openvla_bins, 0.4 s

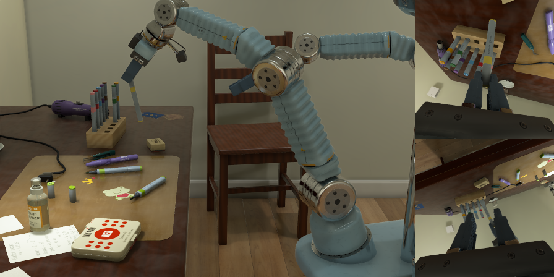R 74 -134 1682, -87 49 8, 0 16 -99, 34. L -213 -171 1667, -55 67 49, -21 46 -86, 15. Camera 555, 0 -95 -31

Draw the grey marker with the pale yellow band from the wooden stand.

75 142 115 148 80 149 91 159 144 97 162 166 99 0
